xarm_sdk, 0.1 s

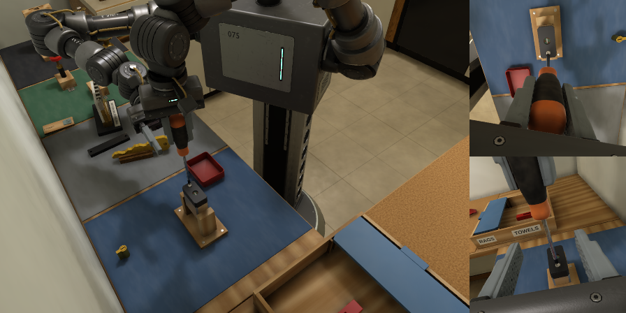R 479 -45 1136, 48 84 -26, 87 -49 0, 60. L 505 4 1197, 0 0 -100, 69 -73 0, 29. Base. Camera 920 370 1689, -60 -35 -72, -46 89 -4
right.set_servo_cartesian([479.3, -44.5, 1136.1, 179.6, -75.2, 60.9])
right.set_gripper_position(460)
left.set_servo_cartesian([504.7, 4.2, 1197.2, 179.9, 0.0, 43.5])
left.set_gripper_position(224)
base.move(0.0, 0.0, 0.0)

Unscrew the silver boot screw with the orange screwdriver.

right.set_servo_cartesian([479.6, -44.7, 1135.7, 179.6, -75.2, 60.8])
left.set_servo_cartesian([505.8, 4.5, 1197.1, 179.9, 0.0, 12.5])
left.set_gripper_position(1)
